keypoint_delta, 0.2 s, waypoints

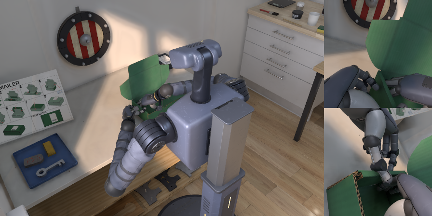R -119 1123 1340, -4 96 26, -98 -8 17, 94, tips 14 -8 123, 21 96 126, 4 107 125, -13 107 121, -28 103 103. L -171 1084 1299, 53 49 70, 72 18 -67, 31, tips 51 -15 120, 15 -79 125, 7 -44 74, -10 -40 65, -21 -39 59. Base. Camera 1143, -2 64 77, 100 3 0

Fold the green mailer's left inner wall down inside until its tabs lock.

R493503488501500510490498495t504499500i507506498m506507497r500500500l499501499 L515522509504512488496504503t463507505i500497501m500500500r500500500l500500500 B500500500
